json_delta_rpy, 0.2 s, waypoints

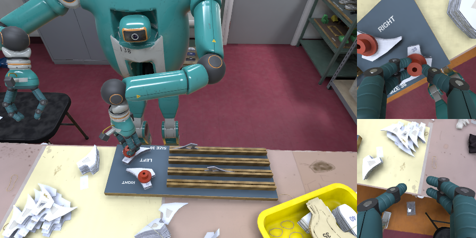R 434 -321 187, 54 0 -84, 22 -96 14, 33, tips 0 -26 145, 12 25 146, -12 25 147. L 474 -6 78, 9 -1 -100, -60 -80 -5, 14, tips 0 15 144, 12 -16 146, -12 -16 146. Base. Camera 913 195 716, -67 -4 -74, -4 100 -1

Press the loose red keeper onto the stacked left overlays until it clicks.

{"right": {"position": {"x": 0.8, "y": -0.8, "z": 0.6}, "rotation": {"roll": 0.0, "pitch": 0.4, "yaw": 0.2}, "grip": 0.27, "thumb": {"thumb_x": 0.0, "thumb_y": -0.1, "thumb_z": 0.0}, "index": {"index_x": 0.0, "index_y": 0.1, "index_z": -0.1}, "middle": {"middle_x": 0.0, "middle_y": 0.1, "middle_z": -0.1}}, "left": {"position": {"x": 0.0, "y": 0.0, "z": -4.0}, "rotation": {"roll": -0.6, "pitch": -0.7, "yaw": 0.0}, "grip": 0.00, "thumb": {"thumb_x": 0.0, "thumb_y": -17.8, "thumb_z": -7.9}, "index": {"index_x": 0.0, "index_y": 13.8, "index_z": -5.1}, "middle": {"middle_x": 0.0, "middle_y": 15.5, "middle_z": -5.9}}, "base": {"forward": -0.1, "left": -0.4, "turn_left": 0.0}}
